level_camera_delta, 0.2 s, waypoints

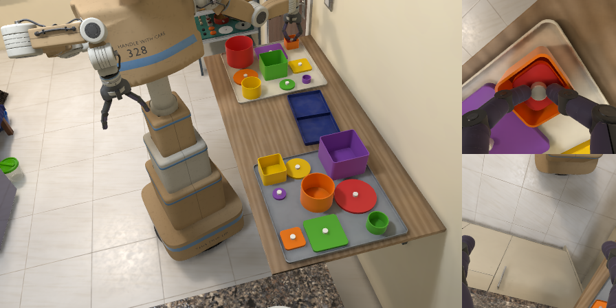R -425 853 962, 0 100 0, 88 0 48, 126, tips 0 -74 146, 0 74 147. L 215 1144 1814, 0 100 1, 93 0 -37, 14, tips 0 15 146, 0 -15 146. Base. Camera 2095, -7 74 67, 100 9 0

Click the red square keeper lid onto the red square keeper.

R500500500 L499499500500500500503t500501500i500499500 B500500500
